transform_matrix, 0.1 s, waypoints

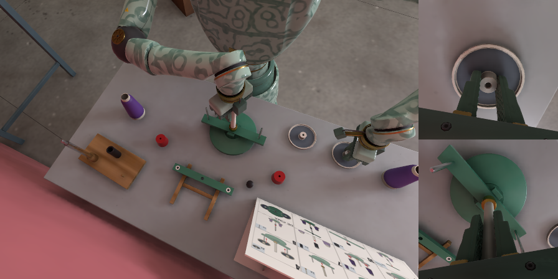R 402 79 134, -1 3 -100, -89 46 2, 15. L 336 454 18, 1 -1 -100, -100 1 -1, 20. Base. Camera 701 192 748, -31 -22 -93, -41 91 -8
right matrix: -0.464 -0.886 -0.011 0.402 -0.886 0.464 0.027 0.079 -0.019 0.023 -1.000 0.134; gripper: 0.015
left matrix: -0.008 -1.000 0.006 0.336 -1.000 0.008 -0.007 0.454 0.007 -0.006 -1.000 0.018; gripper: 0.020
base: 0.000 0.000 0.000

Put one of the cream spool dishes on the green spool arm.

right matrix: -0.921 -0.390 -0.016 0.406 -0.390 0.920 0.024 0.079 0.005 0.028 -1.000 0.133; gripper: 0.009
left matrix: -0.005 -1.000 0.006 0.338 -1.000 0.005 -0.010 0.454 0.010 -0.006 -1.000 0.018; gripper: 0.011
